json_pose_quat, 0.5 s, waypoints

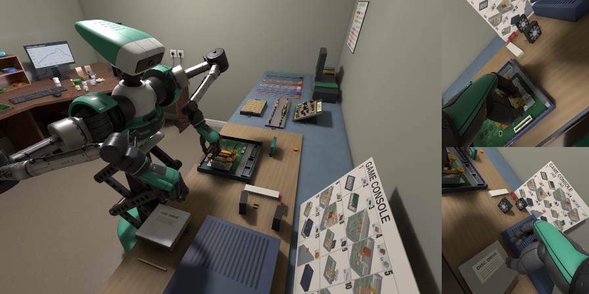R 398 -324 163, 0 0 -100, 91 42 0, 32, tips 15 23 125, 23 71 126, 6 70 126, -10 40 66, -22 39 60. L 378 25 78, -1 0 -100, -98 17 1, 17, tips 16 -30 124, 24 -62 125, 6 -62 125, -10 -41 57, -21 -41 52. Base. Camera 698 -702 644, -29 78 -55, 94 34 -1
{"right": {"position": [0.398, -0.324, 0.163], "rotation": [0.001, 0.540, 0.841, 0.001], "gripper": 0.032, "thumb": [0.015, 0.023, 0.125], "index": [0.023, 0.071, 0.126], "middle": [0.006, 0.070, 0.126], "ring": [-0.010, 0.040, 0.066], "little": [-0.022, 0.039, 0.060]}, "left": {"position": [0.378, 0.025, 0.078], "rotation": [0.001, 0.643, -0.766, -0.003], "gripper": 0.017, "thumb": [0.016, -0.030, 0.124], "index": [0.024, -0.062, 0.125], "middle": [0.006, -0.062, 0.125], "ring": [-0.010, -0.041, 0.057], "little": [-0.021, -0.041, 0.052]}, "base": [0.000, 0.000, 0.000]}

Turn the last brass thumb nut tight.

{"right": {"position": [0.398, -0.323, 0.163], "little": [-0.021, 0.039, 0.060]}, "left": {"position": [0.378, 0.026, 0.079], "rotation": [0.001, 0.257, -0.966, -0.002], "gripper": 0.002, "thumb": [0.015, -0.041, 0.121], "index": [0.022, -0.056, 0.123], "middle": [0.006, -0.056, 0.123], "ring": [-0.010, -0.043, 0.056], "little": [-0.021, -0.041, 0.051]}}
